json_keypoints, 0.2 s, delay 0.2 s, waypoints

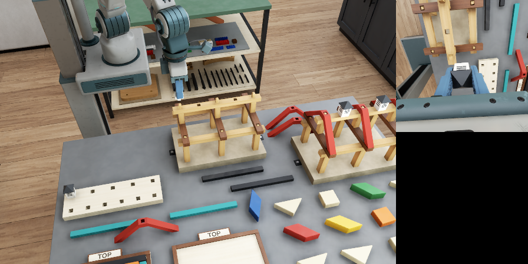R 246 -498 1166, -1 0 -100, -2 -100 0, 30. Base. Camera 169 -1289 1816, 11 68 -73, 98 -20 -4
{"arm": {"points": [247.2, -497.4, 1285.8, 246.5, -472.5, 1165.8, 245.7, -522.7, 1165.9]}, "base": [0.0, 0.0, 0.000]}

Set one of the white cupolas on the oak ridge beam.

{"arm": {"points": [310.6, -470.4, 1266.9, 310.9, -460.2, 1146.9, 310.6, -480.3, 1146.9]}, "base": [0.4, 0.0, 0.000]}
